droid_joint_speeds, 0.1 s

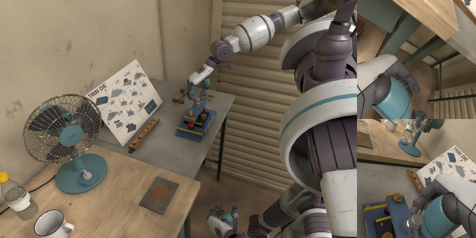R joints 55 98 -65 129 85 -32 -6, 455 -390 1028, 3 2 -100, 79 61 4, 18, tips 20 39 152, 33 77 154, 9 77 154. L joints -16 49 -38 127 35 -24 78, 221 25 778, -20 -90 -39, -87 -2 49, 40, tips 21 -27 153, 30 -88 155, 6 -88 154. Torso joints 551. Base. Camera 211 596 1695, 26 -74 -62, -95 -31 -4

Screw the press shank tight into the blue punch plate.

[0.05, 0.04, -0.12, 0.26, -1.40, -0.16, 1.99, 0.97, 0.000, 0.000, 0.000, 0.000, 0.000, 0.000, 0.000, 0.000, 0.000, -0.01, 0.00, 0.00, 0.00, -0.01, 0.00, 0.00, 0.66, 0.000, 0.000, 0.000, 0.000, 0.000, 0.000, 0.000, 0.000, 0.000, 0.000, 0.000, 0.000, 0.00]
